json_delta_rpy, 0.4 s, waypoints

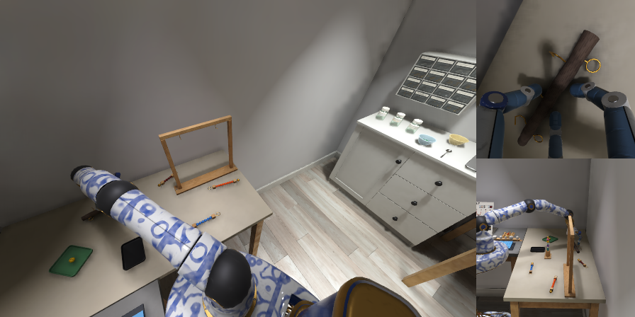R 756 -16 36, 22 -8 -97, -91 34 -24, 45, tips 0 -30 147, 26 15 147, -26 15 147. Base. Camera -17 80 766, 38 -63 -68, -86 -52 0

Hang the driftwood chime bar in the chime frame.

{"arm": {"position": {"x": 2.0, "y": -0.7, "z": -15.8}, "rotation": {"roll": 0.1, "pitch": -0.2, "yaw": 0.0}, "grip": 0.26, "thumb": {"thumb_x": 0.0, "thumb_y": 1.4, "thumb_z": -0.2}, "index": {"index_x": -0.9, "index_y": -1.1, "index_z": -0.2}, "middle": {"middle_x": 2.3, "middle_y": -1.2, "middle_z": -0.2}}, "base": {"forward": 0.1, "left": 0.1, "turn_left": 0.0}}
